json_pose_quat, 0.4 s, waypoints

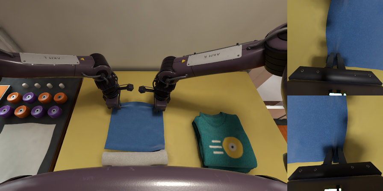R 464 -63 796, 1 10 -99, 100 0 1, 17. L 474 128 796, 0 -11 -99, -100 0 0, 10. Base. Head 0 56. Camera 126 0 1418, 56 0 -83, 0 -100 0
{"right": {"position": [0.464, -0.063, 0.796], "rotation": [0.034, -0.707, -0.706, -0.039], "gripper": 0.017}, "left": {"position": [0.474, 0.128, 0.796], "rotation": [0.036, 0.705, -0.707, 0.039], "gripper": 0.010}, "base": [0.000, 0.000, 0.000], "head": [0.000, 0.979]}

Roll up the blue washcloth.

{"right": {"position": [0.462, -0.064, 0.792], "rotation": [0.035, -0.707, -0.706, -0.038], "gripper": 0.006}, "left": {"position": [0.474, 0.128, 0.795], "rotation": [0.037, 0.705, -0.707, 0.038], "gripper": 0.005}}
